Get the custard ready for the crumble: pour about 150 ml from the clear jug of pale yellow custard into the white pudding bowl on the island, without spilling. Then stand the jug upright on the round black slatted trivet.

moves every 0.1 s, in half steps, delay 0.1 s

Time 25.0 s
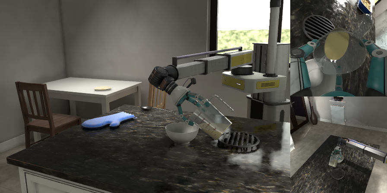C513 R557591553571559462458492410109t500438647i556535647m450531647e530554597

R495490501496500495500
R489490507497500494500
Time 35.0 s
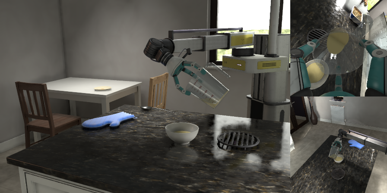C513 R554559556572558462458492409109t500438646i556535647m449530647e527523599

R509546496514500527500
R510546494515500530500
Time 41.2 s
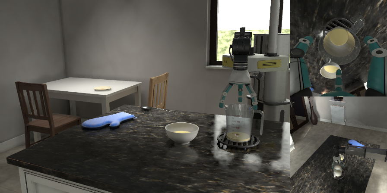C513 R600581559501600500462500407140t500422646i567539647m433539647e608518584

R500442500e502456501
R500444500e502456501
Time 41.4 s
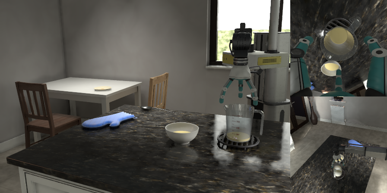C513 R600576559501600500462500407140t500422646i567539647m433539647e608513584

R500442500e502456501
R500448500e502456501
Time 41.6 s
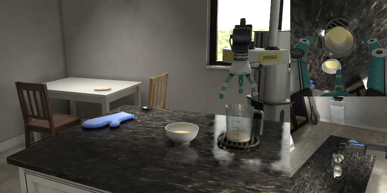C513 R600571559501600500462500407140t500422646i567539647m433539647e608508583

R500458500e502460501
hold
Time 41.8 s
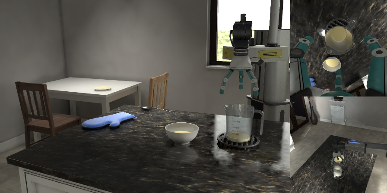C513 R600566559501600500462500407140t500422646i567539647m433539647e608504583

hold
R500502500
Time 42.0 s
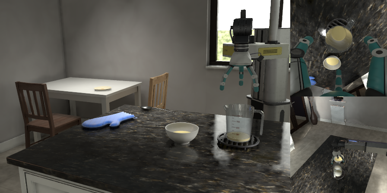C513 R600565559501600500462500407140t500422646i567539647m433539647e608503583

hold
hold
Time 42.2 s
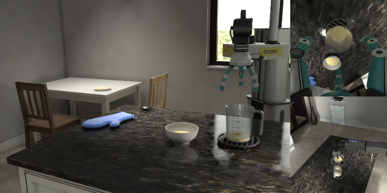C513 R600565559501600500462500407140t500422646i567539647m433539647e608503583

hold
hold
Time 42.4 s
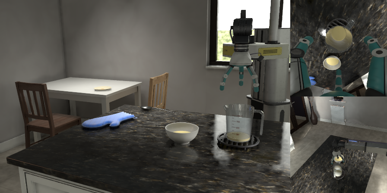C513 R600565559501600500462500407140t500422646i567539647m433539647e608503583

hold
hold
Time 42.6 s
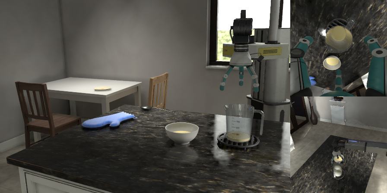C513 R600565559501600500462500407140t500422646i567539647m433539647e608503583

hold
hold
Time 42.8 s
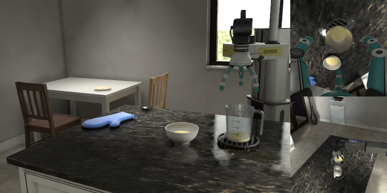C513 R600565559501600500462500407140t500422646i567539647m433539647e608503583

hold
hold
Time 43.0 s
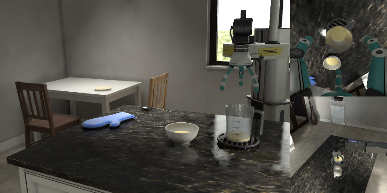C513 R600565559501600500462500407140t500422646i567539647m433539647e608503583

hold
hold
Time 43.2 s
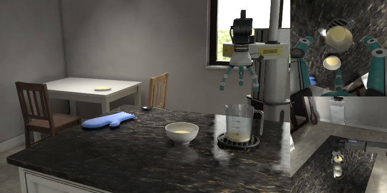C513 R600565559501600500462500407140t500422646i567539647m433539647e608503583

hold
hold
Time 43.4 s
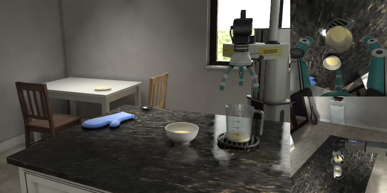C513 R600565559501600500462500407140t500422646i567539647m433539647e608503583

hold
hold
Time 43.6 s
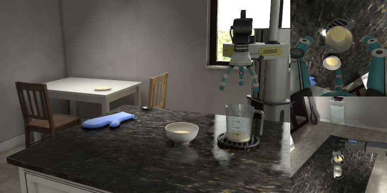C513 R600565559501600500462500407140t500422646i567539647m433539647e608503583

done
